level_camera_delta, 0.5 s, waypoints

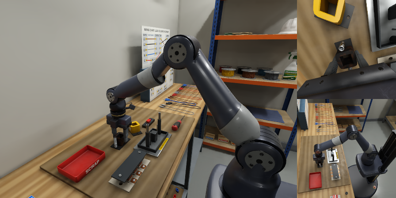R -141 445 641, 0 100 0, 89 0 -45, 53. Base. Camera 489, 0 36 93, 100 1 0

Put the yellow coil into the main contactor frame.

R500482502500500500513 B500500500
